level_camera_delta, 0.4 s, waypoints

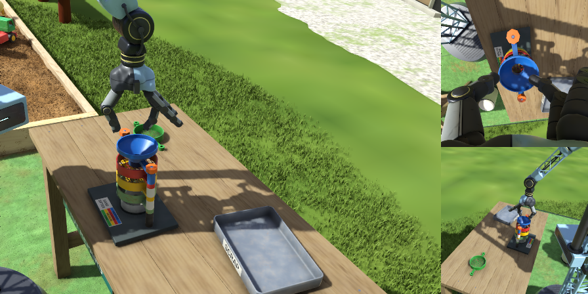R -173 605 1064, 0 100 0, 94 0 33, 61, tips 0 -43 176, 30 123 158, 0 41 178, -30 123 158. Base. Camera 1652, 6 52 85, 99 -12 0

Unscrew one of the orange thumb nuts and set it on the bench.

R471510559500522501499i500502498m500500500r500502498 B500500500
